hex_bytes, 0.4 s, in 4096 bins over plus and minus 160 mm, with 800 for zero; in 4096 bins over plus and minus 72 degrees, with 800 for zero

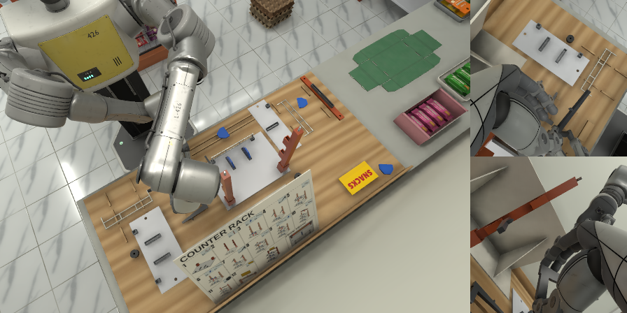R -188 760 261, -1 66 -75, 53 -63 -57, 45, tips 13 18 134, 26 77 135, 7 81 135, -11 47 60. L -175 649 194, -36 64 68, 6 -71 70, 26, tips 15 -29 134, 26 -71 135, 7 -72 135, -11 -44 72. Base. Camera 1701, -2 92 38, 100 2 0

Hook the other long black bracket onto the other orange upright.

7F97FF801800800800B5380080080D8008008008008008008008008008636629F7800800800BE7800800800800800800800800800800800800800800800
